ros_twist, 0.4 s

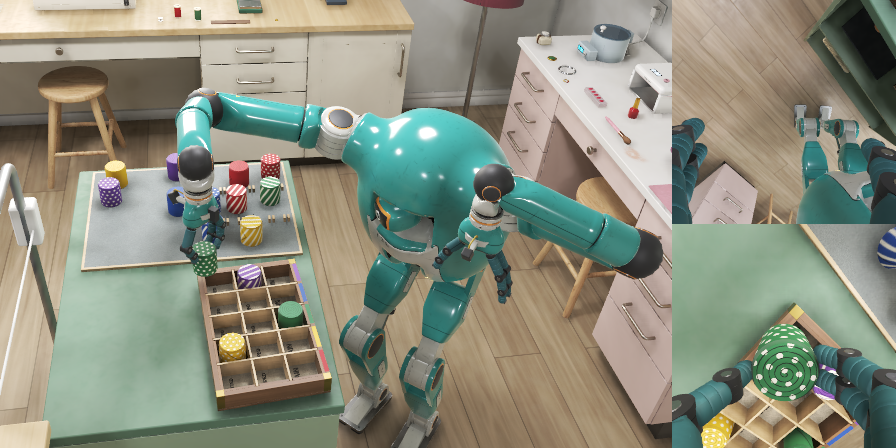R 507 -304 151, -2 0 -100, -100 -7 1, 47, tips 0 -32 145, 12 32 146, -12 32 146. L 330 251 247, -1 0 -100, 0 -100 0, 126, tips 0 75 145, 12 -74 147, -12 -74 147. Base. Camera 1407 573 1242, -67 -40 -63, -55 83 6

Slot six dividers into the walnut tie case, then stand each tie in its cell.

right_twist: {linear: {x: 0.117, y: 0.200, z: 0.001}, angular: {x: 0.00, y: 0.01, z: -0.02}}
right_gripper: {position: 0.033}
right_thumb: {thumb_x: 0.000, thumb_y: 0.000, thumb_z: 0.000}
right_index: {index_x: 0.000, index_y: 0.000, index_z: 0.000}
right_middle: {middle_x: 0.000, middle_y: 0.000, middle_z: 0.000}
left_twist: {linear: {x: 0.000, y: 0.000, z: 0.000}, angular: {x: 0.00, y: 0.00, z: 0.00}}
left_gripper: {position: 0.126}
left_thumb: {thumb_x: 0.000, thumb_y: 0.000, thumb_z: 0.000}
left_index: {index_x: 0.000, index_y: 0.000, index_z: 0.000}
left_middle: {middle_x: 0.000, middle_y: 0.000, middle_z: 0.000}
cmd_vel: {linear: {x: 0.000, y: 0.000}, angular: {z: 0.000}}
